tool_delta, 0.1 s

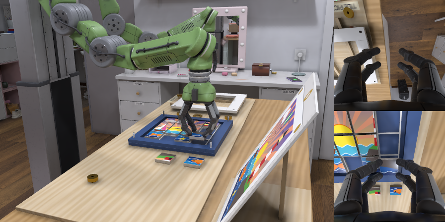R 87 338 917, 0 100 0, 93 0 -37, 28, tips 18 -21 146, 18 22 146, -18 22 146, -18 -24 147. L 196 276 1596, 0 100 0, 45 0 89, 39, tips 18 27 147, 18 -28 146, -18 -28 146, -18 28 147. Base. Camera 400, -1 29 96, 100 3 0

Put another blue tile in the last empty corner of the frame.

R500501502500500500485t500511496i500482493m500482493r500520493 L500500500t500501500i500500500m500500500r500500500 B500500500
